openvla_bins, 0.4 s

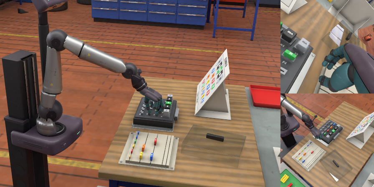R 65 85 1822, 1 91 41, 99 6 -16, 22, tips 15 28 124, 23 65 125, 6 65 125, -10 40 62, -22 40 57. Base. Camera 935, 3 -91 -41

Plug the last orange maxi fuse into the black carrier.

112 156 66 128 128 128 57 128 129 128 128 128 128 128 128 128 128 128 130 129 128 129 128 128 128
